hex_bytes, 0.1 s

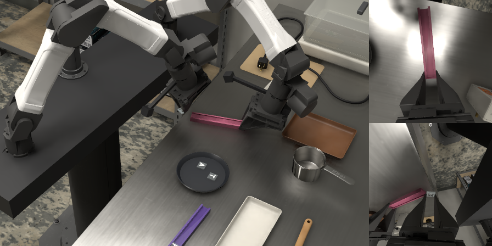R 30 1110 1225, 27 89 36, -64 -11 76, 19. L 193 1136 1195, -25 97 5, 22 1 98, 25. Camera 1150, 2 69 72, 100 -3 0

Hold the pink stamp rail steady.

8037FE8087FD8047F5E1C800800800800800800B8B
